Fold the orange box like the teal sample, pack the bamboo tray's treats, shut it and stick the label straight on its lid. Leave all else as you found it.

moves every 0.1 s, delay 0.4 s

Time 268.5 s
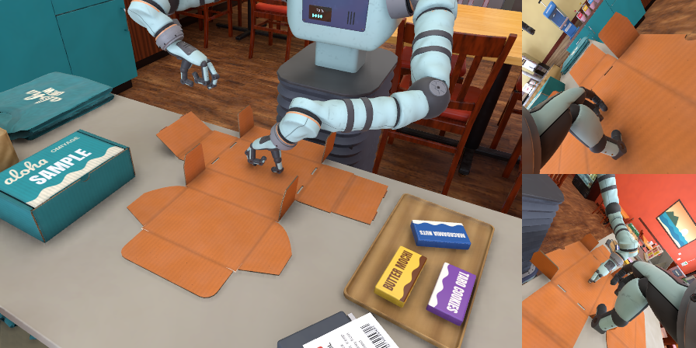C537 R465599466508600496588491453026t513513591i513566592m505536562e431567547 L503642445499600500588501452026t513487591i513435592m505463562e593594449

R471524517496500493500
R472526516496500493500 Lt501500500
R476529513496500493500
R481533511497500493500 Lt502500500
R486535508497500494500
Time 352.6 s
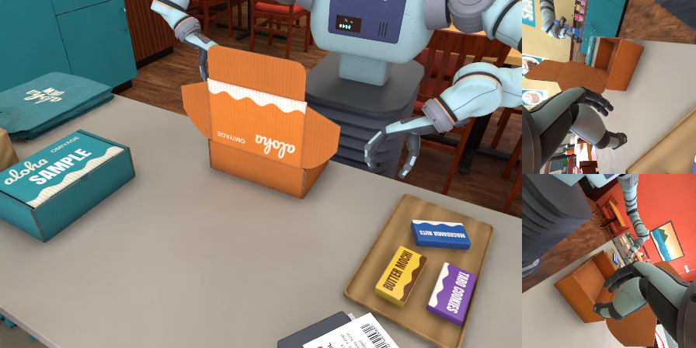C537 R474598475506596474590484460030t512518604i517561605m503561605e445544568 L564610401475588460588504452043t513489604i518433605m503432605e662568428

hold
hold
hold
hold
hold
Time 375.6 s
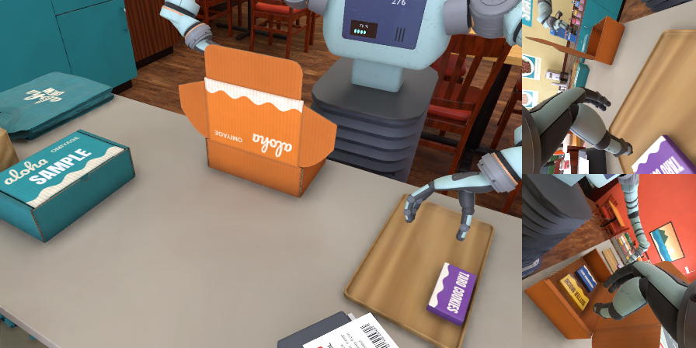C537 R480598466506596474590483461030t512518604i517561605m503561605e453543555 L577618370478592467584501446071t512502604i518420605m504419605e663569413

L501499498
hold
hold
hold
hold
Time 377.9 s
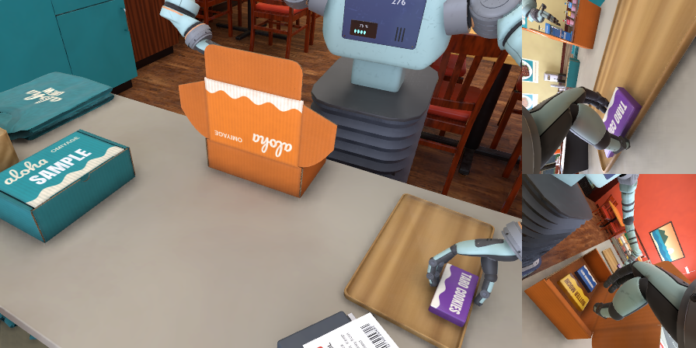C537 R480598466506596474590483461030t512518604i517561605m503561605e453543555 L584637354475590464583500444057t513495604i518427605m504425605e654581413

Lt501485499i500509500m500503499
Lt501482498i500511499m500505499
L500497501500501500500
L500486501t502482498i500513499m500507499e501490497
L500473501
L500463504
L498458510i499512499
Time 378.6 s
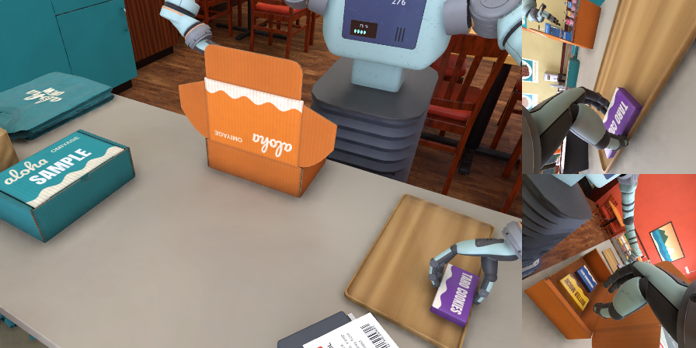C537 R480598466506596474590483461030t512518604i517561605m503561605e453543555 L584637354475590464583500444050t512492604i518430605m504429605e654581413

L493463524500499500500
L487473539500498500500
L484483549500498500500
L482489554501498501500
L482492556501498501500e510488503
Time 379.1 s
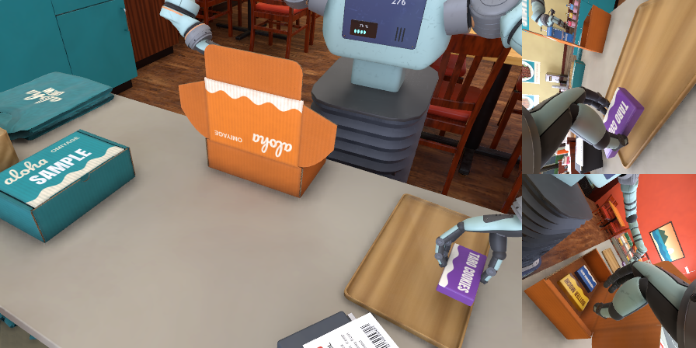C537 R480598466506596474590483461030t512518604i517561605m503561605e453543555 L584622356475590464582500443049t512491604i518431605m504430605e659573412

L482493557501498500500
L481492557501498500500
L481492556501498501500
L481492556501498501500
L481492556501498500500
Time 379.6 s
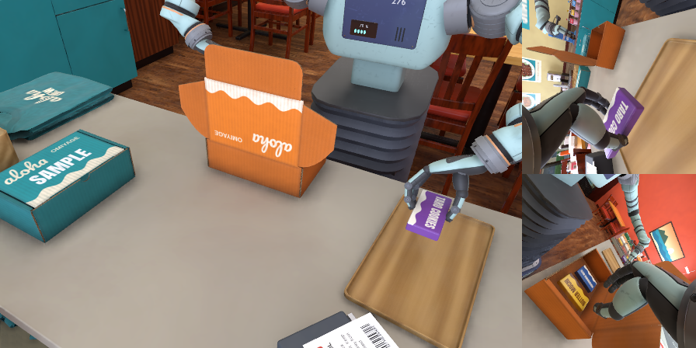C537 R480598466506596474590483461030t512518604i517561605m503561605e453543555 L574613382477590462585499447049t513491604i518431605m504430605e668565415

L479492555500498500500
L476494553500498500500
L468495546501498501500
L459497539
L453500532
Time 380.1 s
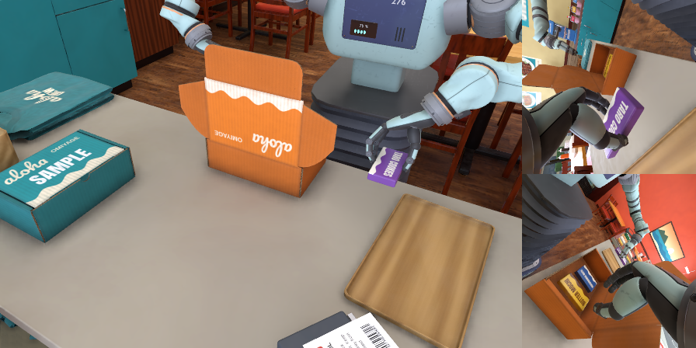C537 R480598466506596474590483461030t512518604i517561605m503561605e453543555 L563610412479590461587500451049t513491604i518431605m504430605e664564412

L449501527e435517502
L448501524e436514507
L448502523t500483498e440509512
L448502523e443506516
L451501522
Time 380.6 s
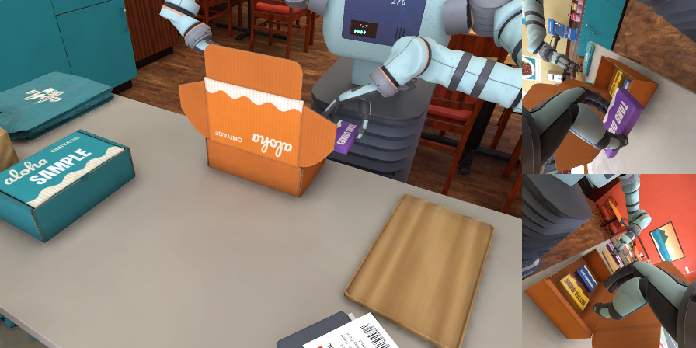C537 R480598466506596474590483461030t512518604i517561605m503561605e453543555 L543609435480590461588500453049t513491604i518431605m504430605e636574406

L462502517
L475500511
L489499504
hold
hold
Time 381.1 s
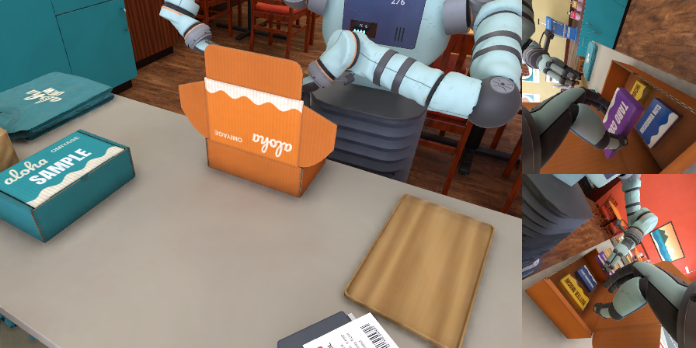C537 R480599466506596474590483461030t512518604i517561605m503561605e453543555 L513610448480590461588500453049t512491604i518431605m504430605e603578413

hold
hold
L501499501
L501504500
L502514498
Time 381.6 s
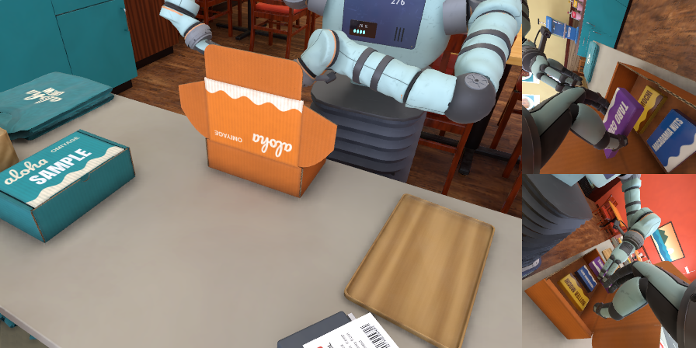C537 R480598466506596474590483461030t512518604i517561605m503561605e453543555 L506611450479590461588500453049t512491604i518431605m504430605e596578416

L503522497
L502527497
L502528498
L502526499
L501521500
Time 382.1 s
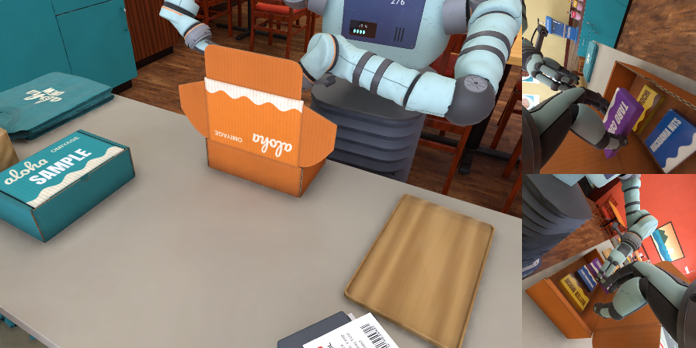C537 R480598466506596474590483461030t512518604i517561605m503561605e453543555 L506614450479590461588500453049t512491604i518431605m504430605e597580416

L501517501
L502511500t501491500i500506500m500503500
L502504500t500499500i500501500m500501500
Lt500501500i500499500m500499500
L501498501t500501500i500498500m500498500
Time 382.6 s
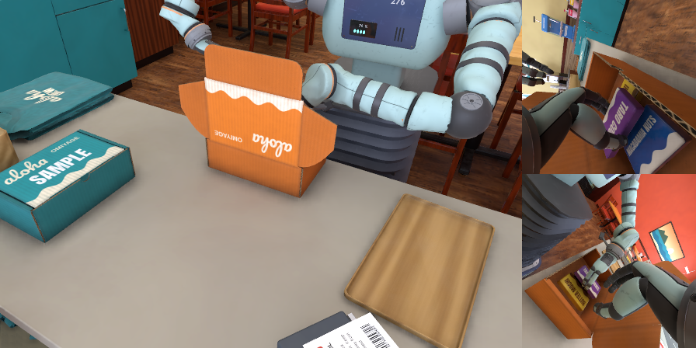C537 R480598466506596474590483461030t512518604i517561605m503561605e453543555 L506629449479590461588500453049t512491604i518431605m504430605e600589419

Lt500501500i500498500m500498500
Lt500502500i500497500m500497500
Lt500507500i500493500m500493500
Lt501506500i500494500m500494500
Lt501504500m500496500
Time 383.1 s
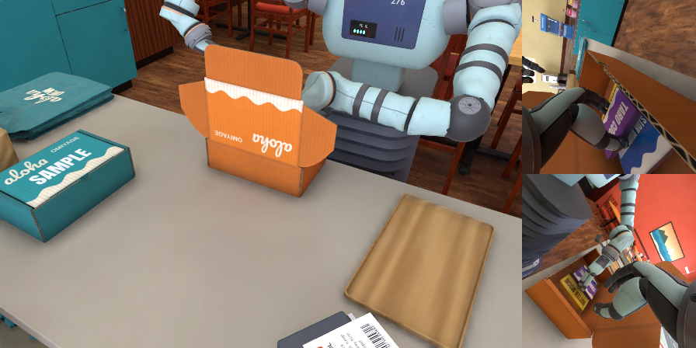C537 R480598466506596474590483461030t512518604i517561605m503561605e453543555 L506632449479590461588500453053t512494604i518428605m504428605e600591420

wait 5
L502498500
hold
hold
hold
L502487501
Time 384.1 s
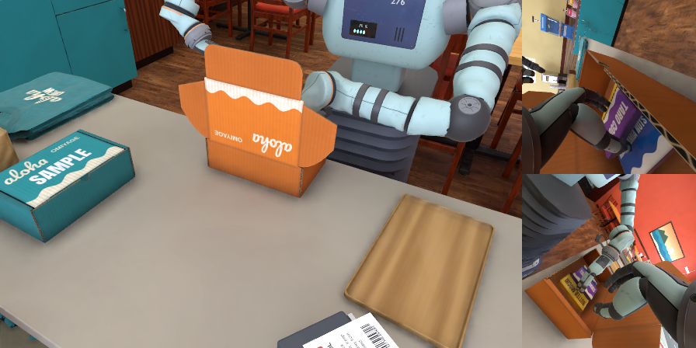C537 R480598466506596474590483461030t512518604i517561605m503561605e453543555 L506632449479590461588500453066t513500604i518422605m503422605e600591420

L503473500t500497500i500502500m500503500
L507461497t500491500i500508500m500508500
L514455494t500487500i500511500m500512500
L528464487503500499500t500493500i500506500m500507500
L542478479506500498500t500495500m500501500
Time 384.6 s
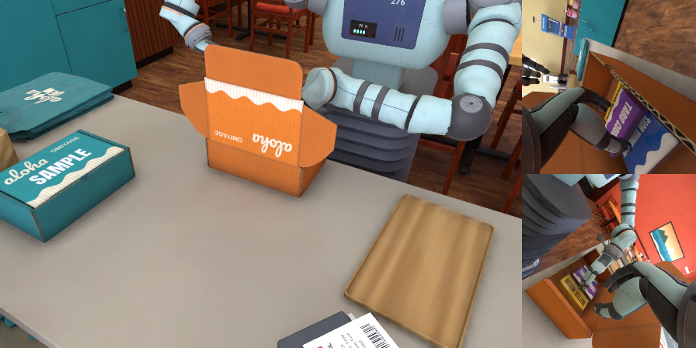C537 R480598466506596474590483461030t512518604i517561605m503561605e453543555 L507629449479590461588500453066t513500604i518422605m503422605e600590420

L549488475507500498500t500499500i500502500m500502500
L551493475507501498500t500499500i500502500m500501500
L551495475507501498500t500493499i500506499m500504499
L551496476506500498500t499500500i500501500m500501500
L549496477506500498500t500494500i500504500m500503500
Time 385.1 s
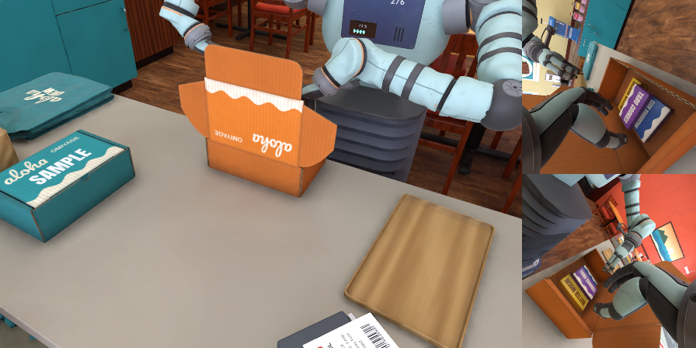C537 R480598466507596474590483461030t512518604i517561605m503561605e453543555 L521611442480592466588502453046t513489604i518431606m503431605e610579411

L546496477506501498500t500501500i500500501m500501500
L541496479505500498500m500501500
L537497482504500498500t500502500i500499500
L530497485504500499500
L522497489503500499500
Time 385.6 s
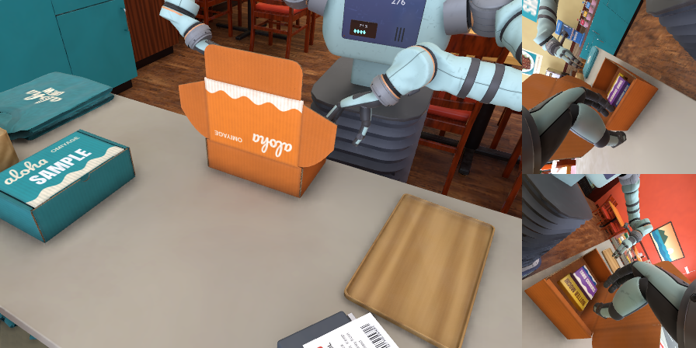C537 R480598466507596474590483461030t512518604i517561605m503561605e453543555 L548609430482596478588505452038t512485604i518435605m504434605e643572407

L512498495
L504499499
hold
hold
hold
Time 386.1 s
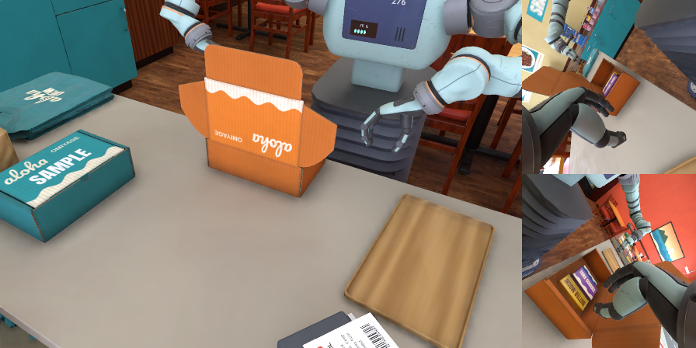C537 R480598466506596474590483461030t512518604i517561605m503561605e453543555 L564608422484597485588507453039t512487604i518435606m504435605e663564412

hold
B498497500
B493487500
B486474499
B480463498
B475455498
B473451499
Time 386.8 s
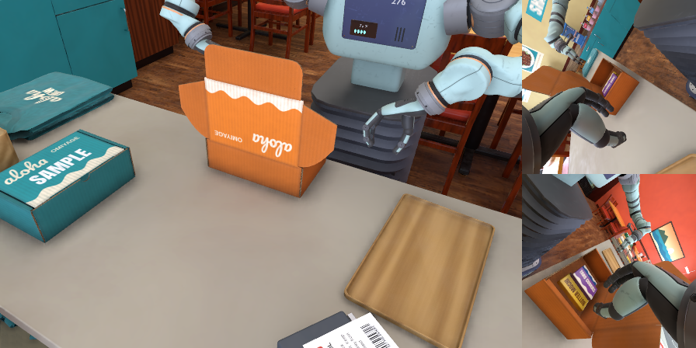C537 R480598466506596474590483461030t512518604i517561605m503561605e453543555 L564608422484598485588507453039t512487604i518435606m504435605e663564412

B474452499
B477458498
B481466498
B488478499
B495491500
